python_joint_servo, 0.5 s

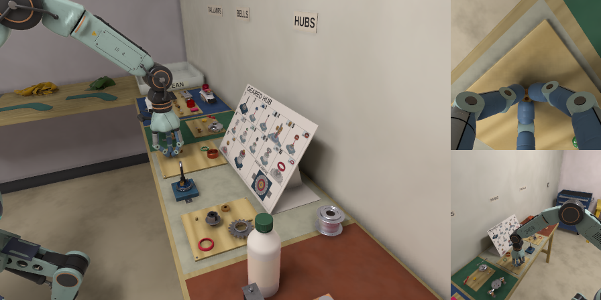R joints -26 41 83 -7 46 -9, 498 253 29, 0 0 -100, 77 63 0, 6, tips 0 -10 146, 10 6 146, -10 6 146. Torso joints 146. Base. Camera 721 -580 490, -4 87 -48, 100 2 -6
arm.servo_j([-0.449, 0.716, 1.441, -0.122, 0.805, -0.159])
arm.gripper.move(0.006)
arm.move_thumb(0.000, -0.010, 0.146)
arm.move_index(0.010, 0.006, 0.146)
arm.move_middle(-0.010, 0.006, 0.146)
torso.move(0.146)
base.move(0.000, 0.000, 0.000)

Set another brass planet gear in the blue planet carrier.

arm.servo_j([-0.370, 0.601, 1.516, -0.193, 0.812, 0.344])
arm.gripper.move(0.000)
arm.move_thumb(0.000, -0.007, 0.145)
arm.move_index(0.006, 0.004, 0.144)
arm.move_middle(-0.005, 0.003, 0.144)
